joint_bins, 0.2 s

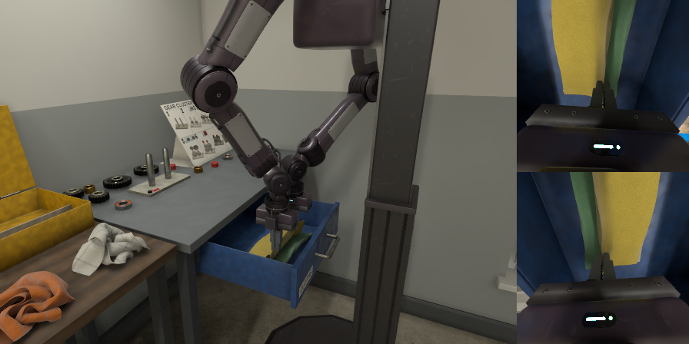R joints -12 16 -55 73 7 -58 -39, 181 -80 719, 0 -8 -100, 100 -1 0, 2. L joints 35 14 -120 71 -29 -38 51, 181 62 718, 1 0 -100, -100 0 -1, 2. Torso joints 944. Base. Camera -156 828 1237, 43 -84 -32, -89 -45 -1

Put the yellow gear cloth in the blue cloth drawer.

126 128 126 124 129 135 129 0 125 125 124 123 133 129 128 0 128 128 128 128
